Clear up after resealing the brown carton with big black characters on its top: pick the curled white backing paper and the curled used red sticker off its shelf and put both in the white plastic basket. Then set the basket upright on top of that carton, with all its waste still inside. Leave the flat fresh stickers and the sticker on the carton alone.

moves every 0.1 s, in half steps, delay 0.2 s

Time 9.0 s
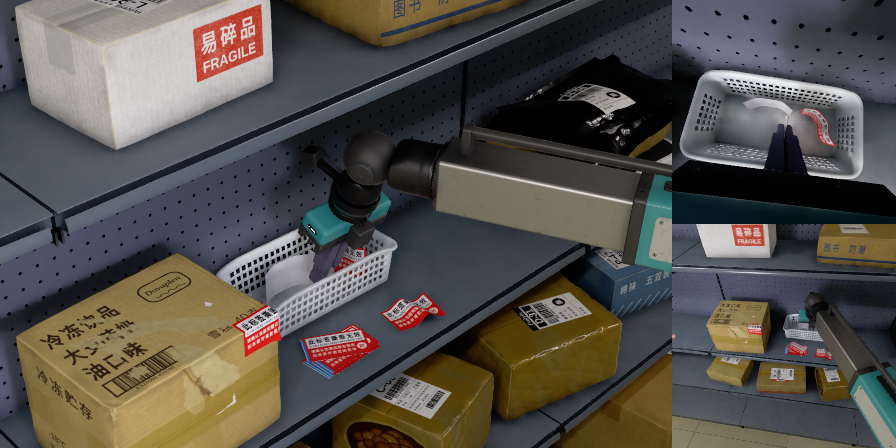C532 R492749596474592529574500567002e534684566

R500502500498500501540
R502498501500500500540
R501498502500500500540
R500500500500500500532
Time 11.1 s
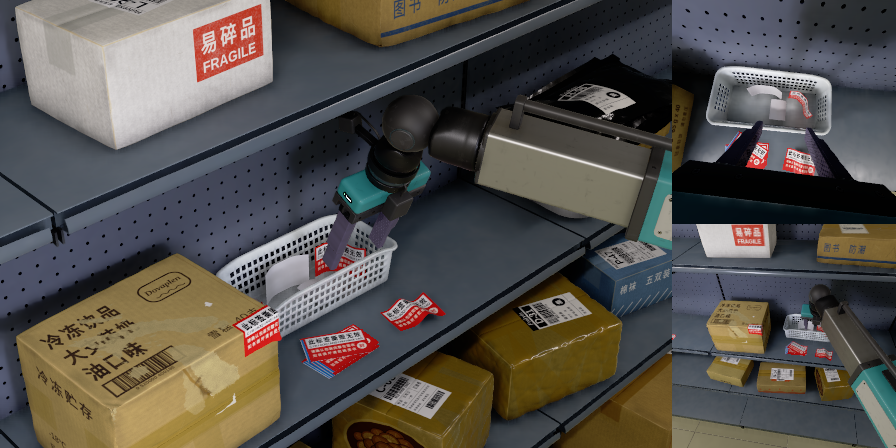C532 R507731588475592530578501563088e546670559

R575544477489512491500
R553544483492508492500
R532534489494504493500
R517520495495502497500
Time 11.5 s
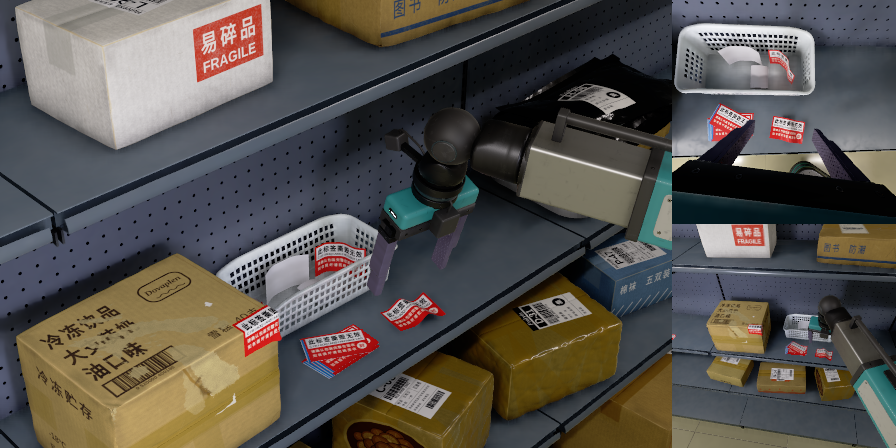C532 R525738583483596524583500556106e559673557

R506508498498502499500
hold
hold
hold
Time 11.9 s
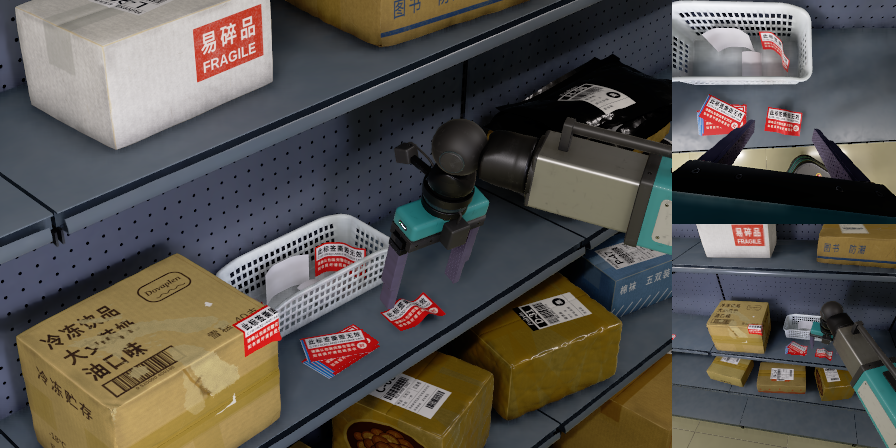C532 R529742581486597522584500554106e562677557

R499516504
R496532507
R493546510
R493550510500502500500
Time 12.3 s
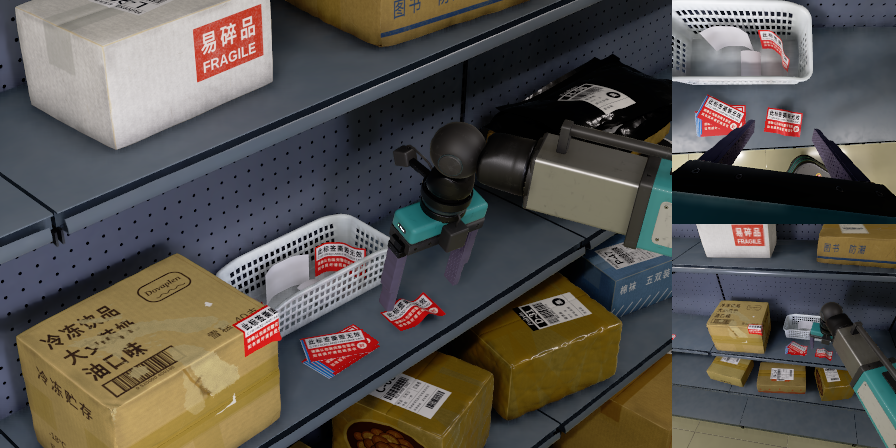C532 R529744582486597522584500554106e562678557

R494542510
R497526505
R499510502
hold
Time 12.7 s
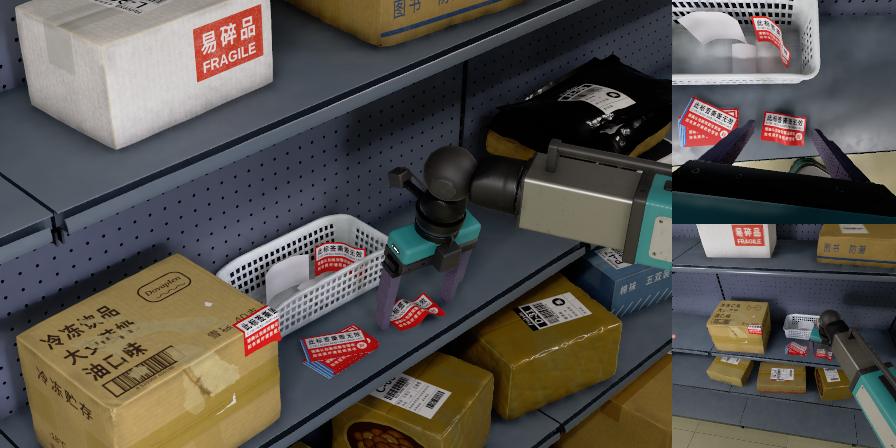C532 R527754584486597522585500553106e560686559

R500500500500500500460
R500500500500500500460
R500500500500500500460
hold
R500500500500500500460
